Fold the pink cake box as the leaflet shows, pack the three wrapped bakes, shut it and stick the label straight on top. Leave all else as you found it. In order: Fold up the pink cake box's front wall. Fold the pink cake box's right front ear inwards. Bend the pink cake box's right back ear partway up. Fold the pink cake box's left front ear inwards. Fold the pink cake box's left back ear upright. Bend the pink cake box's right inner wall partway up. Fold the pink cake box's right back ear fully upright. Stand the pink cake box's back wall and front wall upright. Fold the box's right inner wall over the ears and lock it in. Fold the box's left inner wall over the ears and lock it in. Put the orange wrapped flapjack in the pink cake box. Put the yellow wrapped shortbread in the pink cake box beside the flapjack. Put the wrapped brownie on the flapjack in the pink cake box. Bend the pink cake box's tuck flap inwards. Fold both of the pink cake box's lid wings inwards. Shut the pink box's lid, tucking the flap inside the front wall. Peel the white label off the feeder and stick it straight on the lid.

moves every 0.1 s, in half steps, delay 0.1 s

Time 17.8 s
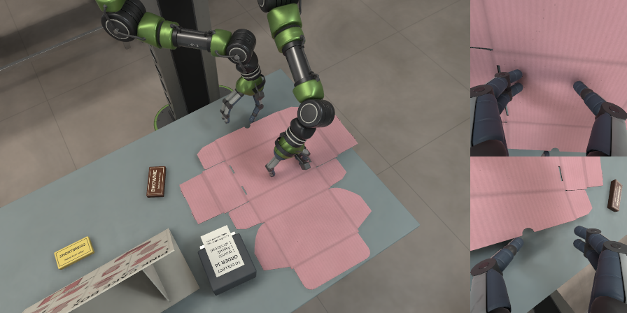C561 R494737413469581450416453475080t500451646i512548647m488548647e415672456 L530746373501600499411500454080t500549645i512452646m488451646e522654456

R511478477470496470500 Lt500498501i500502501
R515486462488490470500 Lm500502501
R520486442506484471500 Lt500499500
R526484425520482472500
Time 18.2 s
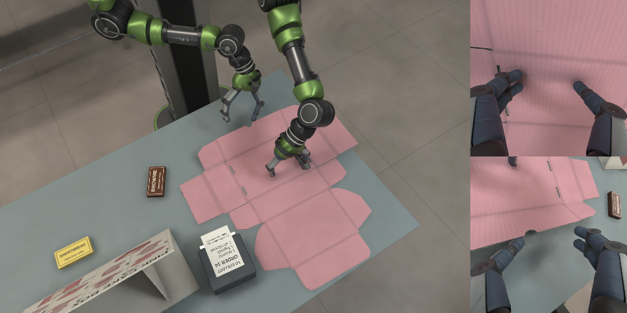C561 R496733410483577439410463478077t500454645i512548647m488548647e407673458 L530746373501600499411500454080t500549645i512452646m488451646e523654456

R530488411526484475500t500493501 Li500501501
R537494406527488479500t500491501 Lm500501501
R541504407522492485500t500492501
R539506416517494490500
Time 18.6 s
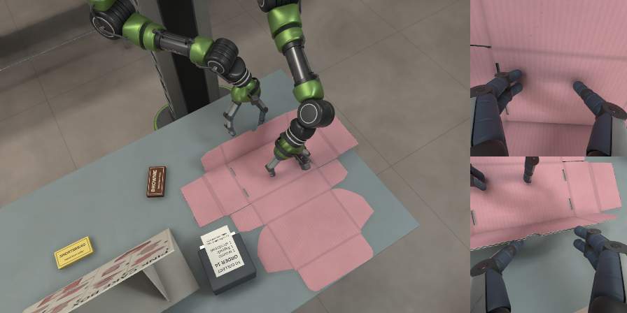C561 R500732398499586450409479465081t500450645i512548647m488548647e407673459 L530746373501600499411501454080t500548645i512451646m488451646e523654456

R536514426511496493500 Lt500500501
R530520439t500502500i500498500m500498500
R522516458t500507500i500495500m500496500
R513510476500502500500t500511500i500492500m500492500
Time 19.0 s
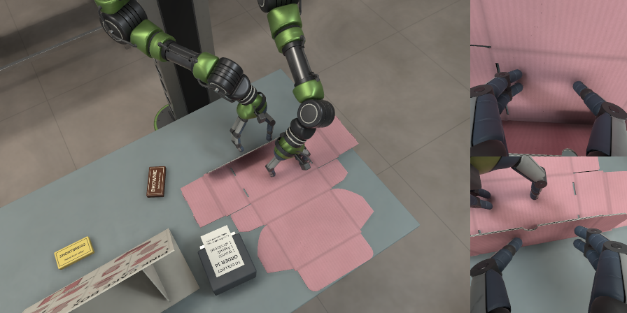C561 R506734388504590456409485461081t500449646i512547647m488547647e416672453 L530746373501600499411500454080t500548645i512451646m488451646e523654456

R506504489t500502500i500501500m500502500
R500500498i500504500
R492494511t500496500
R482486528t500496500
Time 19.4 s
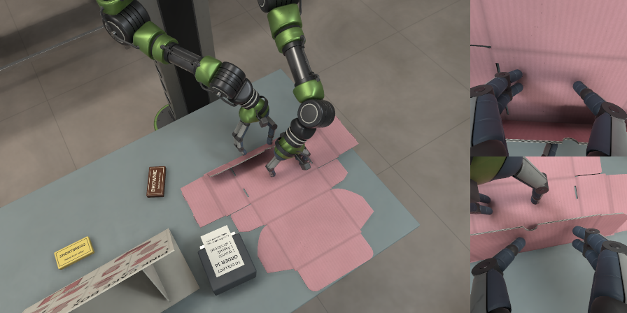C561 R507734386504590456409485461076t500454646i512546647m488547647e418672452 L530746373501600499411500454080t500548645i512452646m488452646e522654456

R468490546498500500500t500496500
R452498558496500499500t500496500
R438506558494500497500
R427510549
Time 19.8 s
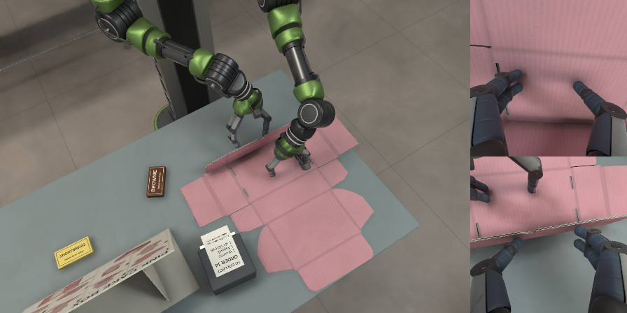C561 R501733393504589455409485461081t500449646i512548647m488548647e412673456 L530746373501600499411500454080t500548645i512451646m488451646e522654456

R416512527495500495500t500501500
R406516508495500495500
R397520484495500495500t500502500
R393522470497498496500
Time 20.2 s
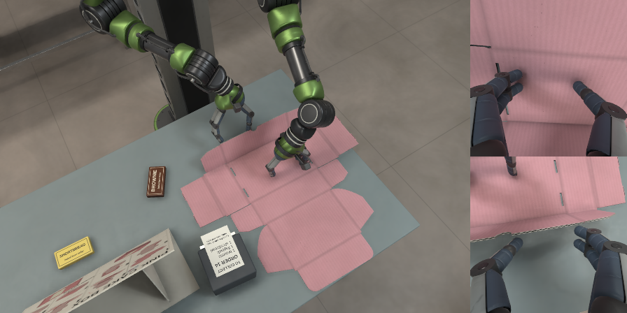C561 R488735397507588452409486462081t500450646i512548647m488548647e399672464 L530746373501600499411500454080t500548645i512451646m488451646e523654456

R395524458497498494500
R399526452497498494500
R408530447495498493500
R415532444495498493500
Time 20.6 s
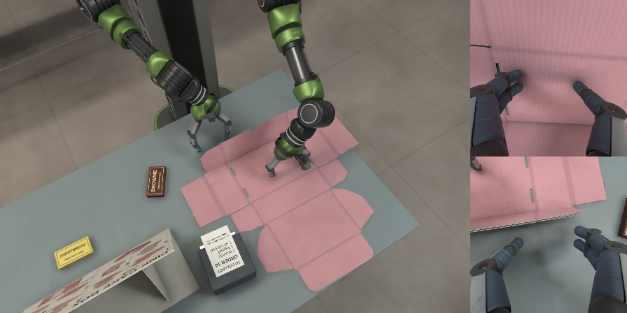C561 R471739391510587451409489461080t500451646i512548647m488548647e394670474 L530746373501600499411500454080t500548645i512451646m488451646e523654456

R423534441495498493500
R433534441497498496500
R455526456
R477514475498500498500
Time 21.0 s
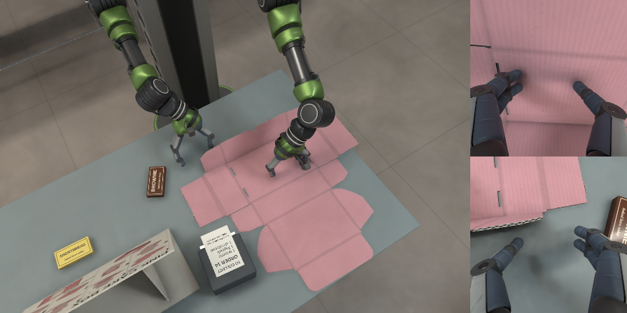C561 R459744382514585449409491460080t500451646i512548647m488548647e399670478 L530746373501600499411500454080t500548645i512451646m488451646e523654456

R491506491
hold
hold
hold
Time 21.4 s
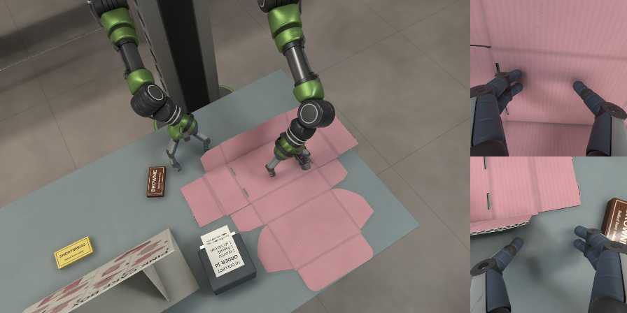C561 R457745380515584449409492460080t500451646i512548647m488548647e401670477 L530746373501600499411500454080t500548645i512451646m488451646e523654456

R497500506 L493524521
R494500511 L490524527
R491500519 L485524534
R489498525 L480526544
R486498528 L478526547
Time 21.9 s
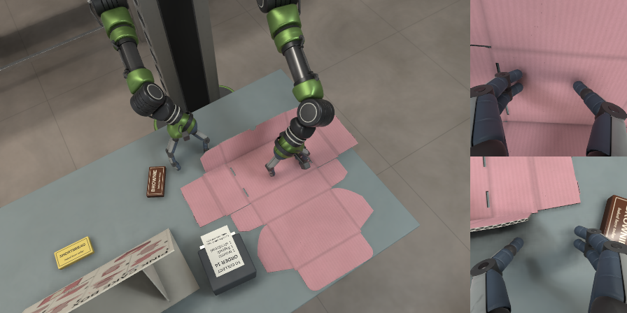C561 R456746381515585449409492460080t500451646i512548647m488548647e400670478 L529746374501600499411500454080t500548645i512451646m488452646e522656458

R484500530 L477526549
R486500526 L480524546
R489500523 L483524540i500501500
L486524532
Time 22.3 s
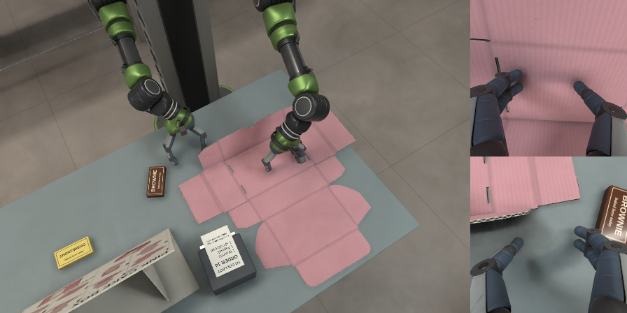C561 R454745386515585449409492460080t500451646i512548647m488548647e399669482 L527746378501600499411500454081t500549645i512452646m488452646e519660464

R497500508
hold
hold
hold
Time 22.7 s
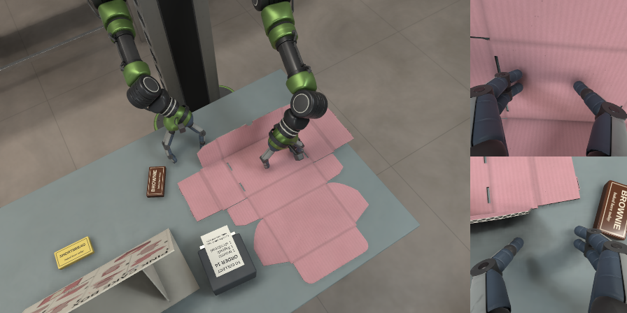C561 R453746387515585449409492460080t500451646i512548647m488548647e398668484 L526746380501600499411500454081t500549645i512452646m488452646e519661467

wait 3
R502500500
hold
hold
R502500500
hold
hold
R509500477500496502500
R517498450498494502500
R524494425
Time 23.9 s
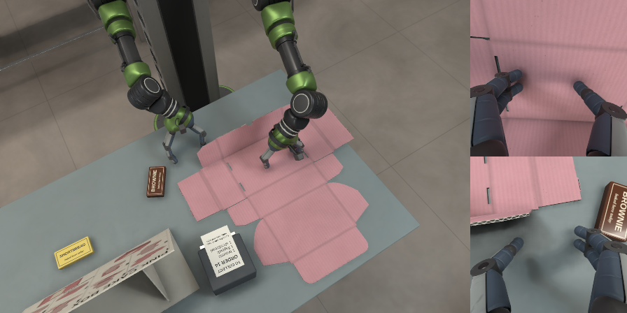C561 R454746386515585449409491459080t500451646i512548647m488548647e398669483 L526746380501600499411500454081t500549645i512452646m488452646e519661467

R528492413500496500500
R540490414502496498500
R551488420505496495500
R563488436511494495500
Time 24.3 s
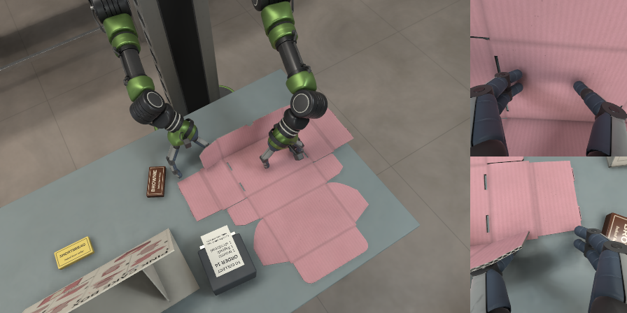C561 R459745372517585449410492456080t500451646i512548647m488548647e403671472 L526746380501600499411500454081t500549645i512452646m488451646e519662467

R569488453518494498500
R562490472524496505500
R554490487527498510500
R545492498526500514500
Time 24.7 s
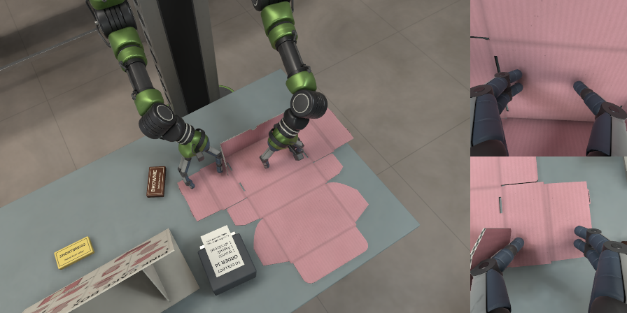C561 R469743365518589458412496453079t500451646i512548647m488548647e409673458 L526746380501600499411500454081t500549645i512451646m488451646e519662467

R542492502528502516500
R539494509526502518500t500499500
R540494515526502520500
R540494521526502520500 L496524516
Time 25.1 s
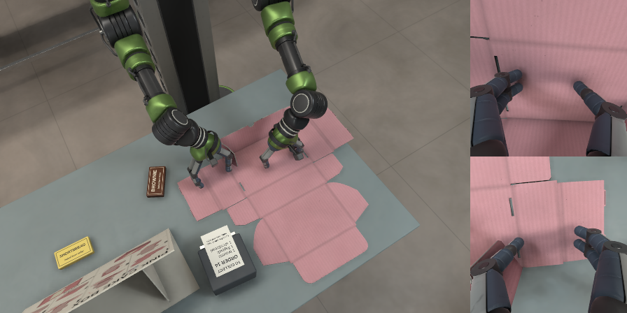C561 R475742365510595472412496453080t500451646i512548647m488548647e413672449 L526746380501600499411500454081t500549645i512451646m488451646e519662467

R541494526525502522500
R543496538529500524500
R541502554533500525500
R534506565530500520500
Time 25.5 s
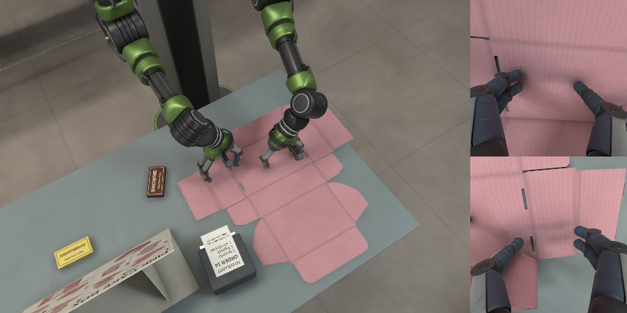C561 R481742370498599486412492453080t500451646i512548647m488548647e419671442 L526746380501600499411500454081t500549645i512451646m488451646e519662467

R522508565522500515500
R510506550
hold
Rt500499499
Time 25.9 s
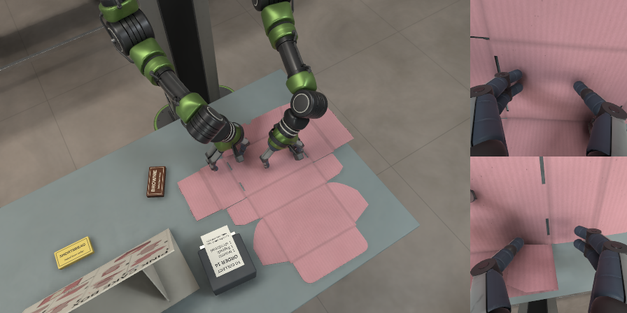C561 R485743380490600498413490452080t500451646i512548647m488548647e423670439 L526746381501600499411500454081t500549645i512452646m488451646e519662467

R500500498500500498500
R502494472493500493500
R497490443485500488500
R478488420480500483500
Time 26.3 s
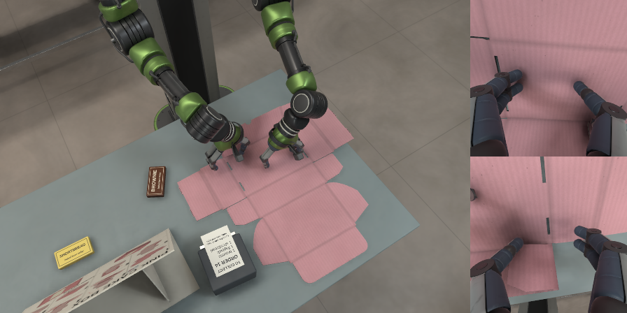C561 R485743378492600497413491452080t500450645i512548647m488548647e423670440 L526746381501600499411500454081t500549645i512452646m488451646e519662467

R455490411476500481500
R428494420476500481500t500500501
R416500436478498481500t500501501
R443500444483488490500
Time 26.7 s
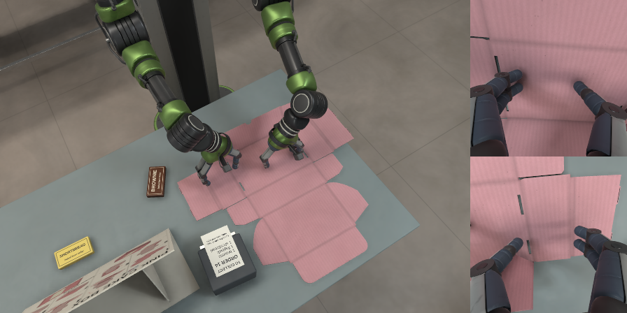C561 R478741365502599485412495453081t500450645i512548647m488548647e420670439 L526746381501600499411500454081t500549645i512452646m488451646e519662467

R481500445486476496500
R516498442487462504500
R529498445487454508500
R533496450486446512500
